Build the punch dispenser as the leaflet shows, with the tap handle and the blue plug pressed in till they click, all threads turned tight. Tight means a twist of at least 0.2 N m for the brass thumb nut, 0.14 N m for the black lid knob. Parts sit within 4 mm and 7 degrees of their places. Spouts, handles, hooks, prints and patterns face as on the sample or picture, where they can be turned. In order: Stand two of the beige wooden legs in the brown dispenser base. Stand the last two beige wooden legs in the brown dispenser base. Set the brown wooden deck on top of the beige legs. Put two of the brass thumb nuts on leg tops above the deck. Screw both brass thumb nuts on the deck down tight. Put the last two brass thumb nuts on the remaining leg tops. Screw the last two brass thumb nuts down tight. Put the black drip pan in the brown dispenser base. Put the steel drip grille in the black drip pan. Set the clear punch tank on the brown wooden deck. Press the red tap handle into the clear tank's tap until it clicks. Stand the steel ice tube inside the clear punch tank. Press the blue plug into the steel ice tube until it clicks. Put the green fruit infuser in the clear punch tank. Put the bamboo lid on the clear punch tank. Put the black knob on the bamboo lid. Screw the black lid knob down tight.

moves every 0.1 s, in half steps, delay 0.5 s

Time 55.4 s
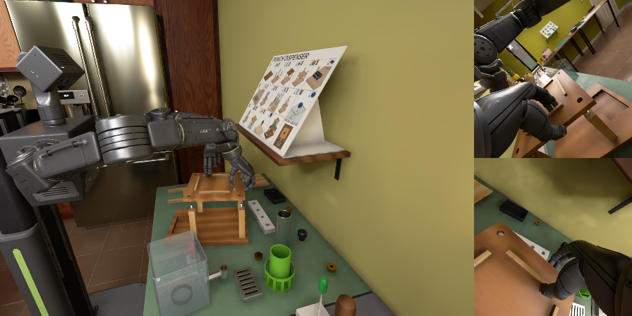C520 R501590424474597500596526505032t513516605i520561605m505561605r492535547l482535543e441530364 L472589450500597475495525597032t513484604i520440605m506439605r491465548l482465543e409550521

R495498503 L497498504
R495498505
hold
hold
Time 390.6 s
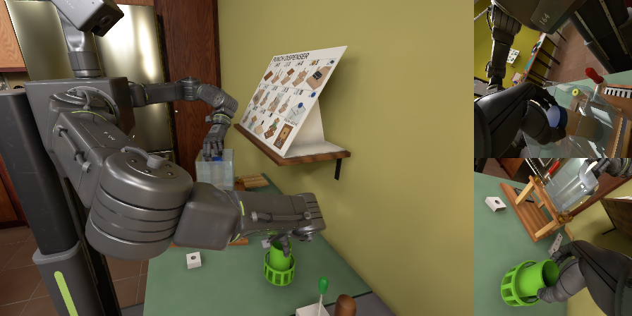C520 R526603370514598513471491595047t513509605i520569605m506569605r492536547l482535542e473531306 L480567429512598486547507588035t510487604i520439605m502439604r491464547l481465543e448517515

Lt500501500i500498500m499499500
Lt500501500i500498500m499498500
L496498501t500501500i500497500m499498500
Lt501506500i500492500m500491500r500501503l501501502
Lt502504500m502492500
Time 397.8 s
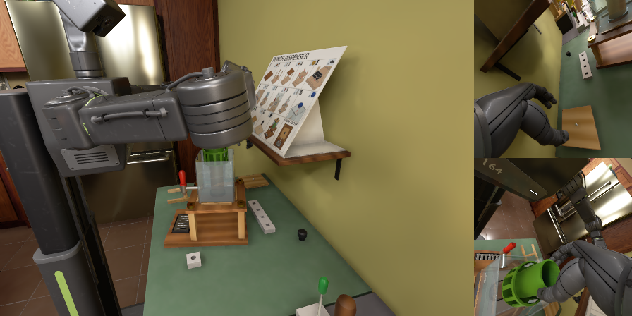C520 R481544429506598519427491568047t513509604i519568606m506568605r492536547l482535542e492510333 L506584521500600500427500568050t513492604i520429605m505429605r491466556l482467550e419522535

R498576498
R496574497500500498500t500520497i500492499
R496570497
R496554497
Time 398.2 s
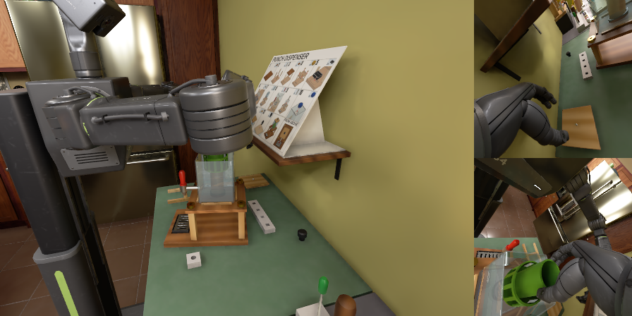C520 R481551429506598519427491568047t514509604i519568606m506568605r492536547l482535542e493513333 L506584521500600500427500568050t513492604i520429605m505429605r491466556l482467550e419522535

R496538497
R498526498
R498520498
R498512498
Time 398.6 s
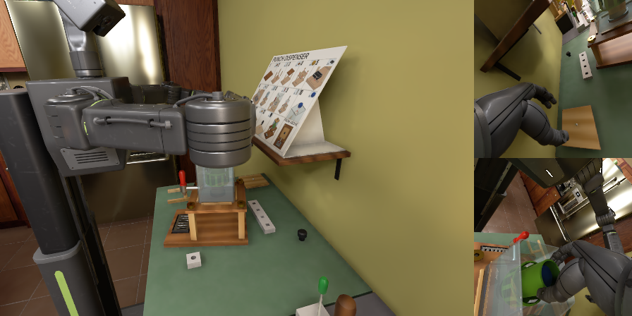C520 R481564429506598519427492568047t513509604i520568606m506568605r492536547l482535542e493518333 L506584521500600500427500568050t513492604i520429605m505429605r491466556l482467550e419522535

R498506498
hold
hold
Rt500515499i500494500m499492499
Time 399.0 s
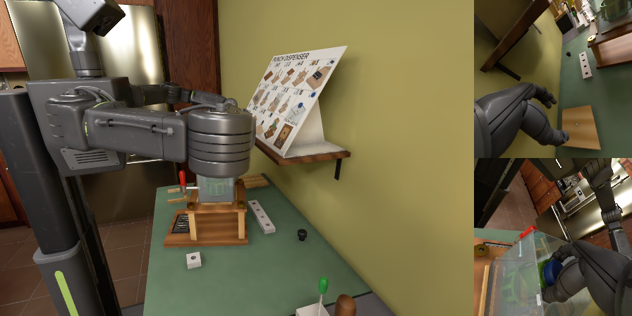C520 R481571429507598519427492568047t513509604i520568605m506568605r492536547l482535542e493522333 L506584521500600500427500568050t513492604i520429605m505429605r491466556l482467550e419522535

Rt500505500i500498500m500497500
Rt500499500i500501500m500501500
Rt500499500i500501500
Rt500499500i500502500m500502500
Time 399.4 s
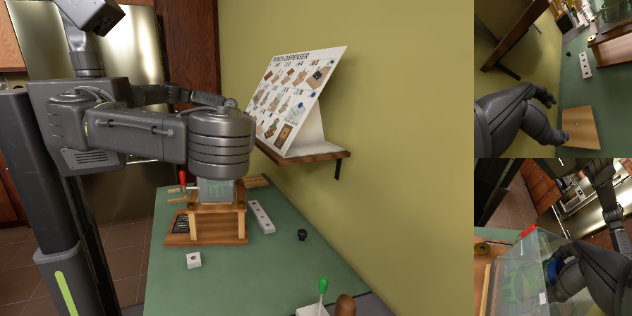C520 R481572429507598519427492568047t513509604i520568605m506568605r492536547l482535542e493523333 L506584521500600500427500568050t513492604i520429605m505429605r491466556l482467550e419522535

Rt500498500i500503500m500502500
Rt500495500i500506500m500506500r500499501l500499501
Rt500496500i500505500m500505500r500498503l501498502
Rt500498500r500499505l500499503
Rr500499504l501498504
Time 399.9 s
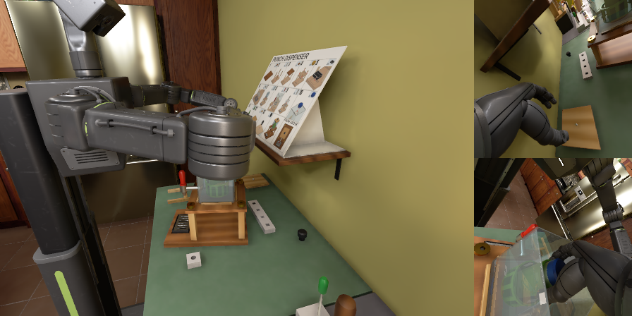C520 R481572429507598519427492568052t513506605i520570606m506571605r492536547l482535542e493523333 L506584521500600500427500568050t513492604i520429605m505429605r491466556l482467550e419522535

R498484498l500499505e501490504 L500504498500496500500t500505500i500495500m501495500
R498458498r500501503e502474502 L505514497502488502500t500511500i500489500m501489500
R498424498r500501503 L513528498502478502500t500514501i500489501m501486501
R499392496 L519540497501468504500t500511500i500491500
R501374484500504500500l501500501 L523550498501460504500i500495500
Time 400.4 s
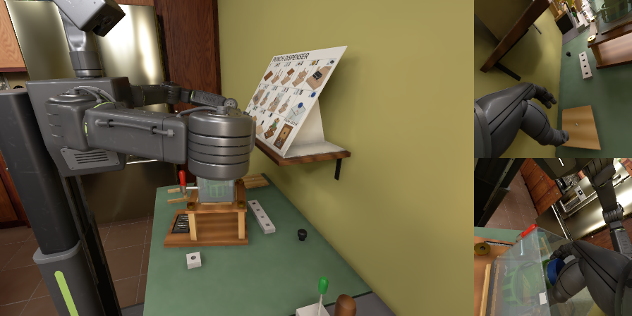C520 R481572429507598519427492568060t513502605i520576606m506576605r492534550l482534545e493523333 L506584521500600500427500568050t513492604i520429605m505429605r491466556l482467550e419522535

R506368469500510502500r500499501e482442468 L525556497501458504500
R512398439498518502500 L527558497503456505500
R519450410495526503500 L527556497503456505500
R525510391495532503500 L527556497503454505500
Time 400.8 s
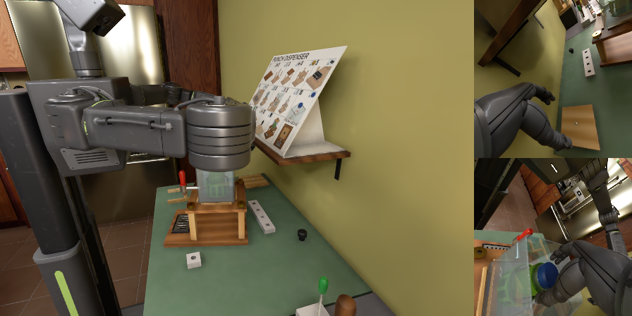C520 R481564429507598519427492568060t513503605i520576606m506576605r492535554l482533549e493520333 L507587521499600500422499562073t512504604i520418606m506417605r491466556l482467550e419522535

R528556387495534503500 L527558497503454505500e552500471
R526584393493532503500 L527558497503454505500e555502468
R523598399493530503500 L527558499503456505500e553512465
R523604403493530503500 L527558499503456505500e549526465
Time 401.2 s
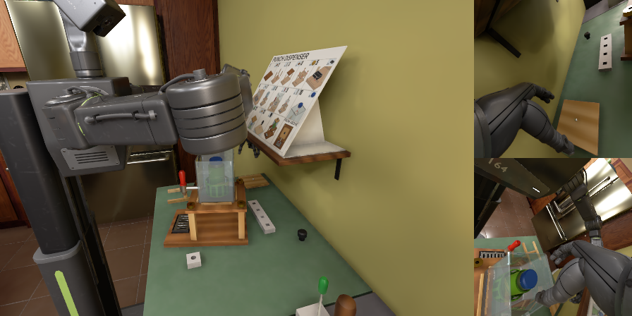C520 R482545423508598518432492573060t513503605i520576606m506576605r492534555l483533550e490511328 L511597521495600500409496542080t512507604i520415605m506415606r491466556l482467550e424524533

R522604404494530501500 L526558501501456504500e546532462
R520604404494530501500 L527558499501454504500e547540458
R520604404494528501500 L527558499503456505500e543546455
R521604402494528501500 L525552499504460503500e539546456
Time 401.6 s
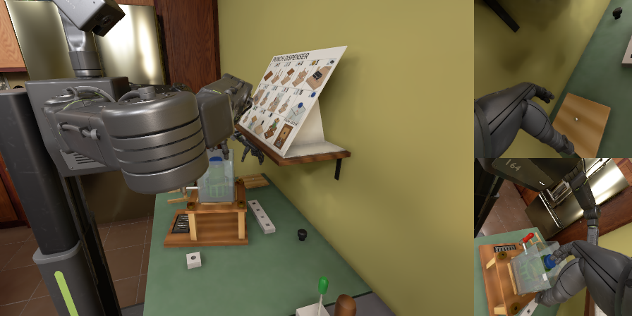C520 R487554404509599514447493585060t513503605i520576606m506576605r492534555l483533550e479514311 L516607521492600499402492516080t512507604i520415605m506415606r491466556l482467550e431524529

R523604403494528501500 L520542500504466503500
R526606407494530501500 L512530502502476502500
R533608415493534503500
R543606435493538503500 L500506500500494500500
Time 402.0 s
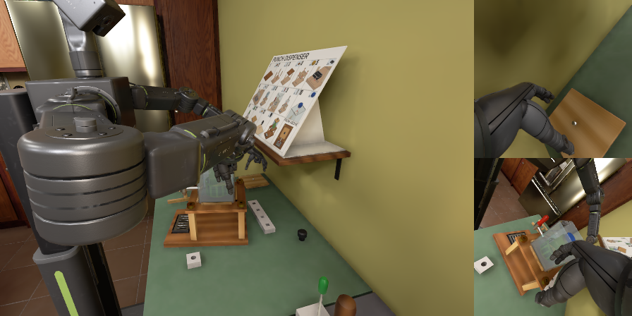C520 R491571388510599509463495593060t513503605i520576606m506576605r492534555l483533550e466520299 L521617521489599497401489490080t512507604i520415605m506415606r491466556l482467550e439529523

R560598463493544505500
R577584500493546505500
R590568540495548505500e587524555
R598552572495548505500
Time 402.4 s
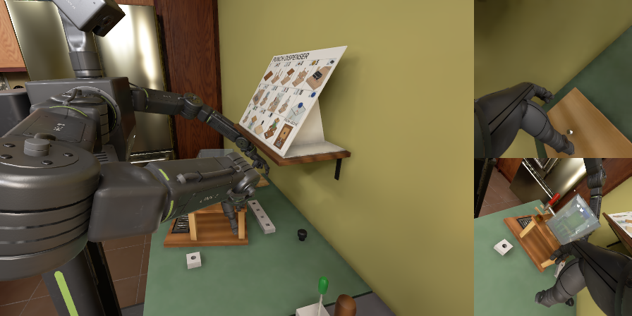C520 R496589372510599505479497598060t513503605i520576606m506576605r492534555l483533550e456523293 L524624521487599496405487473080t512507604i520415605m506415606r491466556l482467550e444535517

R600536592497546504500
R601528603497544504500
R599524609497544504500
R599522610497544504500
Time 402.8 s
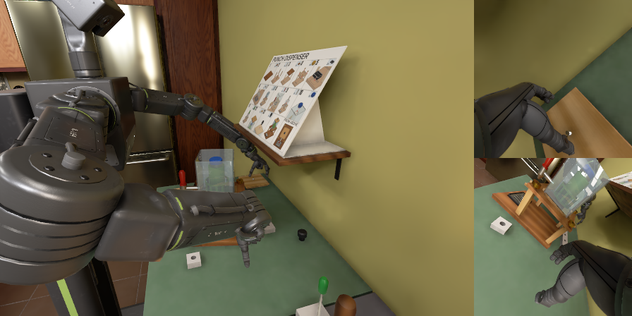C520 R506606366507600499504501600060t513503605i520576606m506576605r492534555l483533550e459526295 L524624521487599496405487471080t512507604i520415605m506415606r491466556l482467550e445536516

R601522611497544504500
R601522611497544504500e569526631
R599522609497544504500e559528639
R591518601500540502500e547528637
